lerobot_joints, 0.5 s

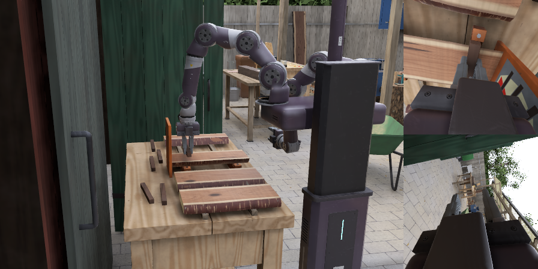R joints -42 79 46 62 42 -95 -85, 482 -5 78, 100 1 0, 0 0 100, 46. L joints 63 39 28 102 0 11 112, 216 500 107, 0 0 -100, 8 100 0, 17. Torso joints 896. Base. Camera -1397 849 630, 93 -24 -26, -25 -97 0
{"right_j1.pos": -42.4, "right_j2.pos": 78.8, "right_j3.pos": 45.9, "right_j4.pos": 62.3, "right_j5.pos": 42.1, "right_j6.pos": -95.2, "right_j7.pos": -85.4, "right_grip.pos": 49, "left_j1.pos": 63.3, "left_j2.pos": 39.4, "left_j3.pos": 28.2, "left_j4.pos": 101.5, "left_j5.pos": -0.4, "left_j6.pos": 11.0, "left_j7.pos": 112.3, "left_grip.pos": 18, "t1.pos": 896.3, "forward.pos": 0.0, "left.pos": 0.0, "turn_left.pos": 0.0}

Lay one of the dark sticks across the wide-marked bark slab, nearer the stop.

{"right_j1.pos": -42.4, "right_j2.pos": 78.8, "right_j3.pos": 45.9, "right_j4.pos": 62.3, "right_j5.pos": 42.1, "right_j6.pos": -95.2, "right_j7.pos": -85.4, "right_grip.pos": 49, "left_j1.pos": 63.7, "left_j2.pos": 44.0, "left_j3.pos": 27.9, "left_j4.pos": 97.3, "left_j5.pos": 2.7, "left_j6.pos": 11.0, "left_j7.pos": 109.6, "left_grip.pos": 0, "t1.pos": 896.3, "forward.pos": 0.0, "left.pos": 0.0, "turn_left.pos": 0.0}
